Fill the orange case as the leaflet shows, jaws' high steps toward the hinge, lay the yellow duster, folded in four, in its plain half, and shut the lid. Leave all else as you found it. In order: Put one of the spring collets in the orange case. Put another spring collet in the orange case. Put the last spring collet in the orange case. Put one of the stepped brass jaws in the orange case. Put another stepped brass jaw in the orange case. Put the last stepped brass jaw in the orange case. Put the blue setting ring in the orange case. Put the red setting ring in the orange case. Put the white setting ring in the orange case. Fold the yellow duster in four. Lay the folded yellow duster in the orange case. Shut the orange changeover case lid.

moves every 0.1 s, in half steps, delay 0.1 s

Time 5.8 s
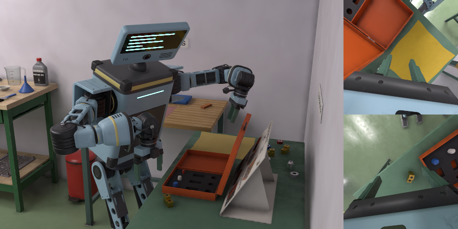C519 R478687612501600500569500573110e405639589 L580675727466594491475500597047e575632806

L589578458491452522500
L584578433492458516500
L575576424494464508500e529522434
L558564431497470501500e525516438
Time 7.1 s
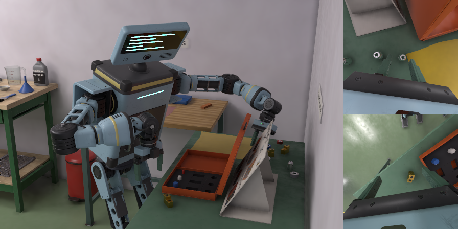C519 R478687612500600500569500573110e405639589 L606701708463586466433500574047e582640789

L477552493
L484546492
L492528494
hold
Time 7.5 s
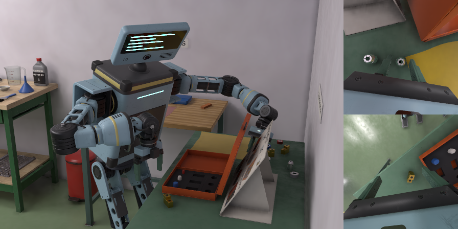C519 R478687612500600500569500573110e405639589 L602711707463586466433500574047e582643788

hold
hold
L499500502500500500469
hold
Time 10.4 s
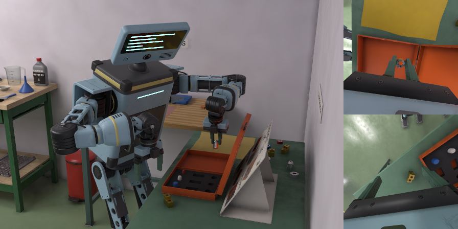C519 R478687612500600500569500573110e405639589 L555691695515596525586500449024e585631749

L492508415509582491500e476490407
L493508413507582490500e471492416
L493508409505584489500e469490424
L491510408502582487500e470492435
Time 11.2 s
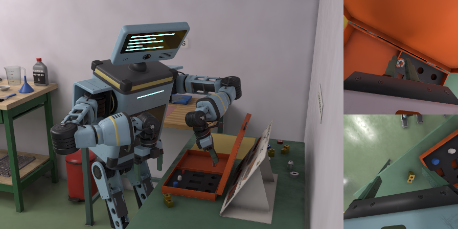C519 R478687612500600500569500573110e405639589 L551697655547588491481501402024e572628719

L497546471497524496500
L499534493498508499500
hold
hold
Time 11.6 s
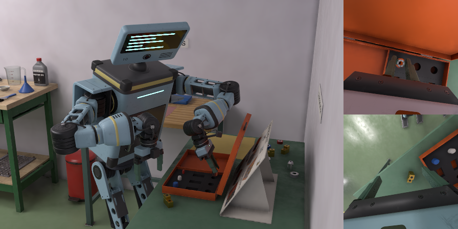C519 R478687612500600500569500573110e405639589 L551703651548587485469500405024e572633717

hold
hold
L500502500
L497506501
L497510501
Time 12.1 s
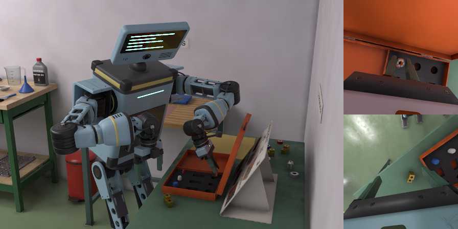C519 R478687612500600500569500573110e405639589 L551704652547587485470500405024e572633717

L497510501
L497510501
L499512502
L499512502
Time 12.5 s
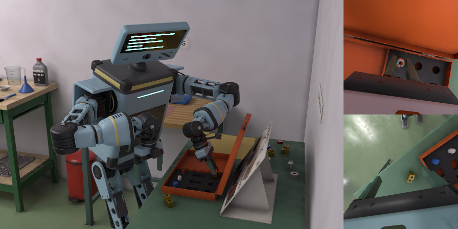C519 R478687612500600500569500573110e405639589 L550706652547587485470500405024e571635717

L500510500
L500510500
L499510502
L499510502
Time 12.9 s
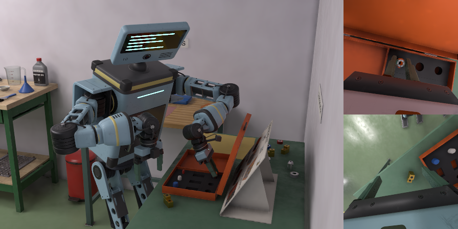C519 R478687612500600500569500573110e405639589 L550709652548587485470500405024e571636717

L498510499
L498506499
hold
hold
L500500500500500500500
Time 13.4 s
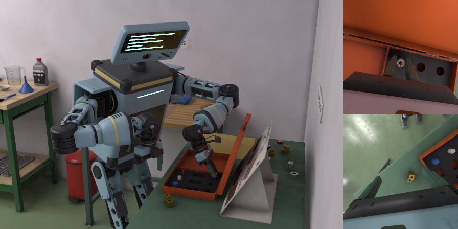C519 R478687612500600500569500573110e405639589 L550709652548586485470500405024e571637717

hold
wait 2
L501500498500500500510
hold
hold
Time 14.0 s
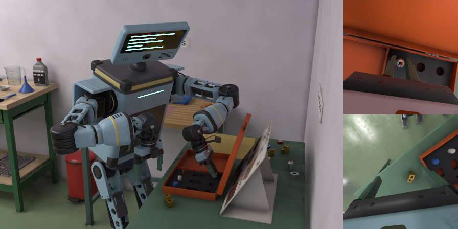C519 R478687612500600500569500573110e405639589 L550709652548586485470500405034e571637717

hold
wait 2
L497474501499502502500
L499450506501500503500
L505456534503490508500
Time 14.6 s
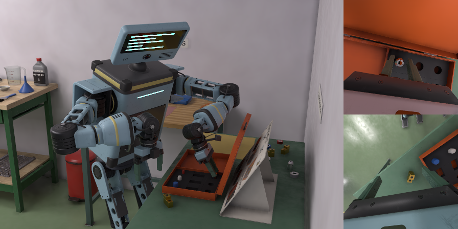C519 R478687612500600500569500573110e405639589 L550704652547587485470500405034e572634718

L509480565504478518500
L515488598505468525500
L517484616504460531503
L518482624503456533500e545496624
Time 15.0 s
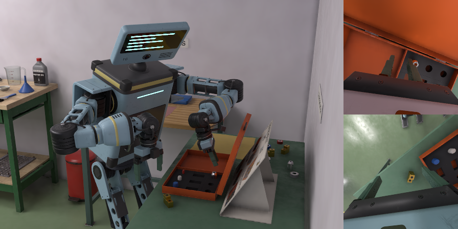C519 R478687612500600500569500573110e405639589 L553700671533594496491499400037e580633734

L520482624501456534503e536496637
L520484623498454535500e525500654
L521484621495452536500e508504668
L526482616491450536500e488502678
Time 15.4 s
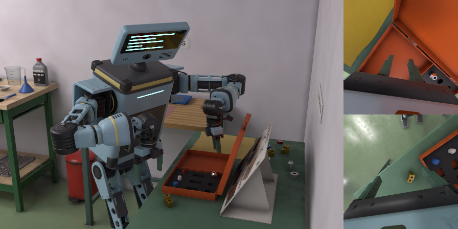C519 R478687612500600500569500573110e405639589 L558696698508600501526499403040e586633767

L535486612486448536505e466502685
L549490601482444536500
L566492586478442534500
L591498551479444528500
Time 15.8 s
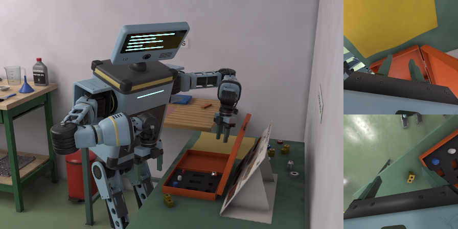C519 R478687612500600500569500573110e405639589 L568693720484598486563499422045e575634805

L612506514480448521500
L620512480484454514500
L619518460489460508503
L612520443495462502500e535504439
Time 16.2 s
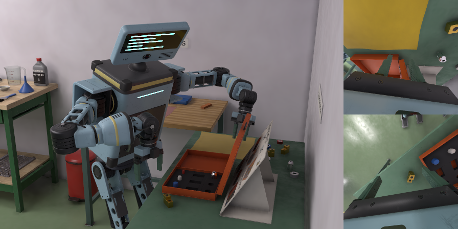C519 R478687612500600500569500573110e405639589 L593696718480592467586500449048e574635807

L607518431500460500500
L594516418508456497500
L579518410514454494500
L556514416516458495500
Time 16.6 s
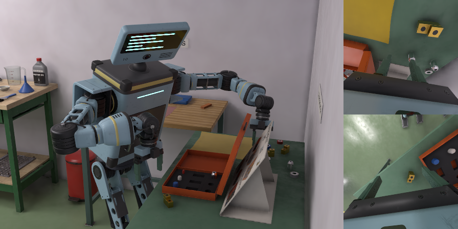C519 R478687612500600500569500573110e405639589 L614700702492594467598501479048e582636788

L535510437515468497500
L516504463511482497500
hold
hold
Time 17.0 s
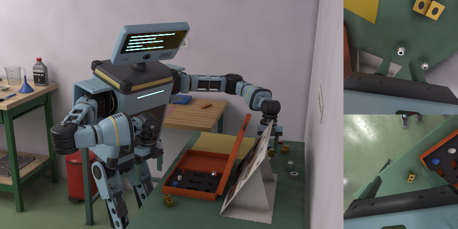C519 R478687612500600500569500573110e405639589 L619701693498596473600500495048e585636776

hold
hold
hold
L497522501e499500497
L496544503
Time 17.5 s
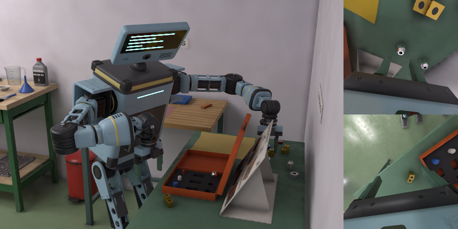C519 R478687612500600500569500573110e405639589 L619701693499596473600500494048e585636776

L498552504500498500500
L498548504502498501500
L497528501
hold
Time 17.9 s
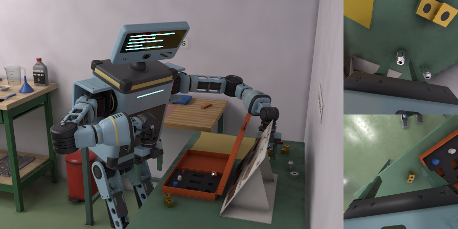C519 R478687612500600500569500573110e405639590 L618712694499597474600500495048e585640775

hold
hold
L502500501500500500468
hold
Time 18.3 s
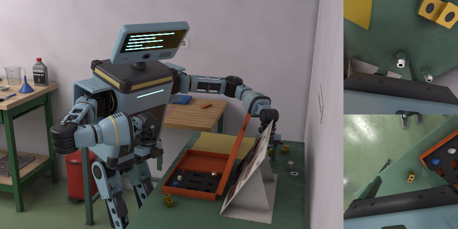C519 R478687612500600500569500573110e405639590 L618712694499597474600500495046e585640775

hold
hold
hold
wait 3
L495472513496500500500
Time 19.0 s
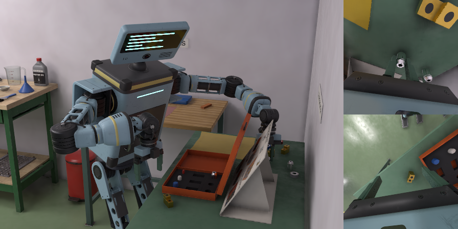C519 R478687612500600500569500573110e405639590 L618712694499597474600500495024e585640775

L489446530491500500500
L474436561487498500500
L450444585484494501500
L426448583490486502500
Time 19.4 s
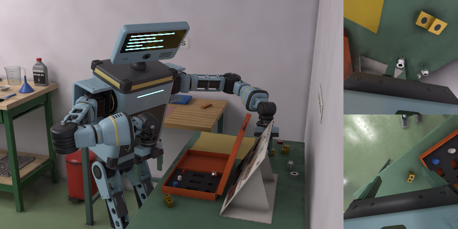C519 R478687612500600500569500573110e405639590 L614702703500594467600499497024e580636795

L403454567499478502500
L388464544510470503500
L378470523516464504500
L378476496516460504500e508488488
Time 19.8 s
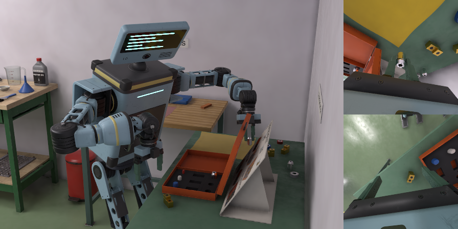C519 R478687612500600500569500573110e405639590 L593693716505595468599500515024e573633809

L383482470513458505500
L397490438509458505500
L412496413504462502500
L430502395502466501500e549496347
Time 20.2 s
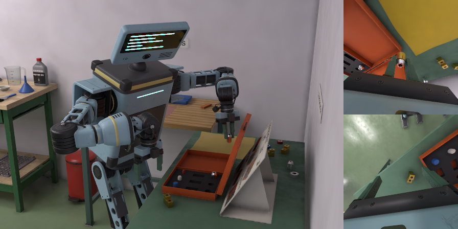C519 R478687612500600500569500573110e405639589 L569689707511597478589500545024e581632791

L444506386500468500500e534496337
L454508380500470500500e517500340
L459510378497472501500e498506346
L463512378497476501500e483510357
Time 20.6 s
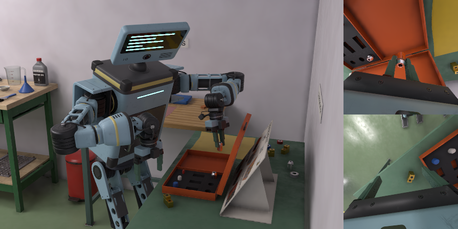C519 R478687612500600500569500573110e405639589 L557691682516597482576499565024e585632756

L466514377498476499500e471510364
L469516376498476499500e459512369
L469520376498478499500e450516378
L471526384498480499500e445520391
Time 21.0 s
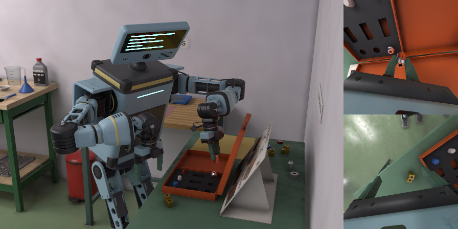C519 R478687612500600500569500573110e405639589 L549694655519597485563499577024e577635727

L476534398496482498500e444522408
L486546435498490499500
L495548470498496499500
L501534494
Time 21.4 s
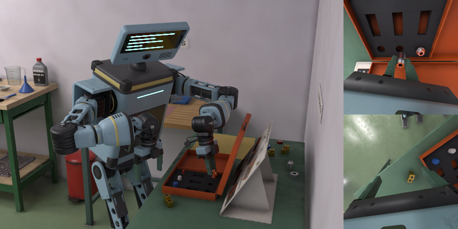C519 R478687612500600500569500573110e405639589 L544702637522597487555499584024e568640713

hold
hold
hold
hold
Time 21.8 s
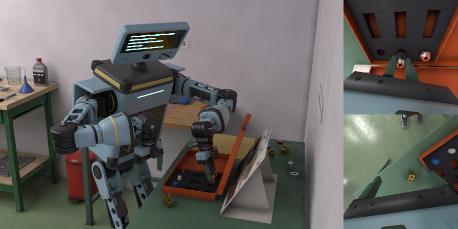C519 R478687612500600500569500573110e405639589 L544705637522597486554500584024e568641713

L502502501
L499506502
L496508503
L496510503
L499510502
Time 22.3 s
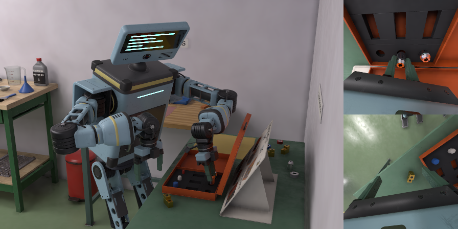C519 R478687612500600500569500573110e405639589 L544707637522597486554500584024e568642713

L500510500
L500510500
L500510500
L500510500
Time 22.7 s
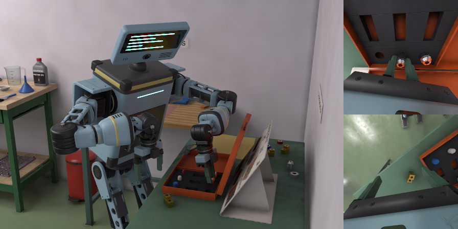C519 R478687612500600500569500573110e405639589 L544709637522597486554500584024e567644713

L500510500
L500510500
L500506500
hold
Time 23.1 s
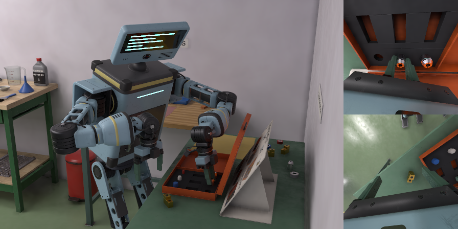C519 R478687612500600500569500573110e405639589 L544711637522596486554500584024e567645713

hold
L501500498500500500500
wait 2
L500500500
L500500500500500500510
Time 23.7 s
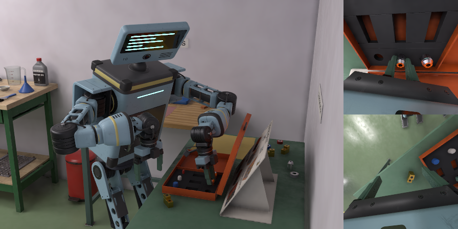C519 R478687612500600500569500573110e405639589 L544710637522596486554500584024e567645713

hold
hold
hold
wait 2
L500472500
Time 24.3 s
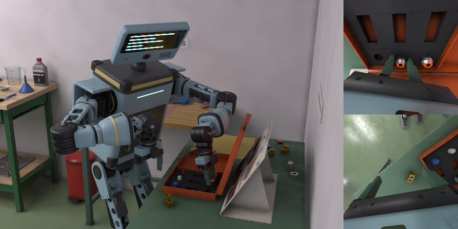C519 R478687612500600500569500573110e405639589 L544710637522596486554500584034e567645713

L501448507502498501500
L507450535502486505500
L512470569504470509500
L516474600506456514500e544490567
